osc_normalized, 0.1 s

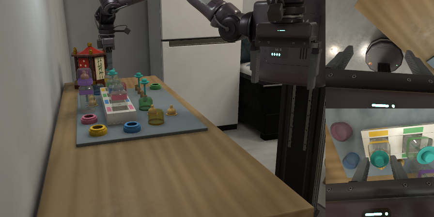R 285 -708 161, 0 0 -100, 60 80 0, 44. L 501 104 230, 0 0 -100, 0 -100 0, 110. Base. Camera 1180 332 384, -73 -61 -30, -63 77 -3

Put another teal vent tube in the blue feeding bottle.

[-0.010, 0.003, 0.050, 0.000, 0.000, 0.000, 0.20, 0.000, 0.000, 0.000, 0.000, 0.000, 0.000, -1.00, 0.000, 0.000, 0.000]
